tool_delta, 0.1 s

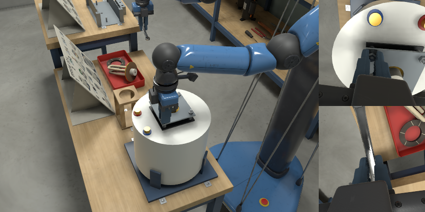R -71 761 1352, 0 100 0, -97 0 -25, 13. L 23 682 662, 0 100 0, -28 0 96, 12. Base. Camera 1691, 1 69 72, 100 -1 0

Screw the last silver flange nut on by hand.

R500500500500500500487 L501500501500500554488 B500500500
